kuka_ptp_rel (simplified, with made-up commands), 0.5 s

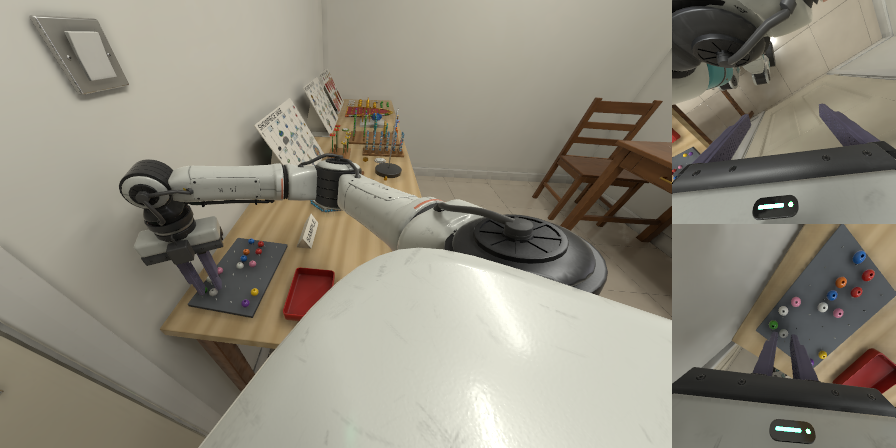R joints 75 36 -72 87 -103 98 86, 518 -201 50, 0 0 -100, -62 -79 0, 23. L joints 21 116 29 136 -35 101 -126, 195 285 290, 0 0 -100, 0 100 0, 128. Torso joints 287. Base. Head -60 39. Camera 113 -74 487, 39 -67 -63, -87 -50 0

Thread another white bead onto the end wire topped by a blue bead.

R: PTP_REL {A1 -0.22, A2 -0.05, A3 -0.56, A4 0.00, A5 -0.15, A6 -0.63, A7 -5.59}
